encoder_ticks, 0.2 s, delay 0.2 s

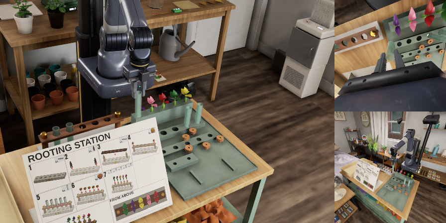R joints 13 24 89 1 68 -14, 464 -94 217, -1 1 -100, -1 100 1, 24. Torso joints 477. Base. Camera 1536 -715 1019, -67 47 -58, 53 85 8
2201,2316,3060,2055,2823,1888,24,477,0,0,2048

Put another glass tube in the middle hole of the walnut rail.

2359,2324,3026,2047,2853,1733,0,477,0,0,2048
